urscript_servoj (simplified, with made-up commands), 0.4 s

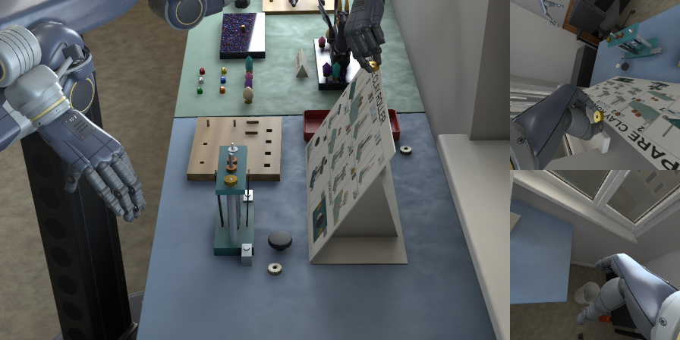R joints 93 93 -41 91 95 -102 1, 362 -470 387, 0 0 -100, 100 0 0, 96, tips 15 -12 123, 21 106 124, 4 106 125, -13 107 122, -28 104 102. L joints 58 93 -66 81 119 -81 -79, 525 223 306, 42 -6 -91, 14 99 0, 10, tips 15 -29 124, 15 -64 125, 6 -45 63, -10 -43 56, -22 -41 51. Torso joints 549. Base. Camera 1014 -1256 1100, -38 73 -56, 90 44 -3
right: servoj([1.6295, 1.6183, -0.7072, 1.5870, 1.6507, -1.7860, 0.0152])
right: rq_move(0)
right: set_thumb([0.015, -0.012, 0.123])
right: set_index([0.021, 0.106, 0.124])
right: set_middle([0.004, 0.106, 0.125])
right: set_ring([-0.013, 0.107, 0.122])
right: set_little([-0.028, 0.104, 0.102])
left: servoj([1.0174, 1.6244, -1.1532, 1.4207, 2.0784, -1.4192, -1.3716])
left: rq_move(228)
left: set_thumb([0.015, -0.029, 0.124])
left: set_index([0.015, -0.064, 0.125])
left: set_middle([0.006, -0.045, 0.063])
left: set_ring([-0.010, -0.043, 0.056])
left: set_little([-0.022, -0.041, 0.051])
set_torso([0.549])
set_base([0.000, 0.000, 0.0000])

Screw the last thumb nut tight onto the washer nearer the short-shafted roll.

right: servoj([1.6279, 1.6241, -0.7048, 1.5813, 1.6527, -1.7885, 0.0153])
left: servoj([1.0377, 1.6234, -1.1327, 1.6989, 2.1306, -1.3670, -1.2600])
left: rq_move(255)
left: set_thumb([0.017, -0.046, 0.119])
left: set_index([0.018, -0.046, 0.120])
left: set_little([-0.021, -0.041, 0.052])
set_torso([0.547])
set_base([0.000, 0.000, 0.0002])
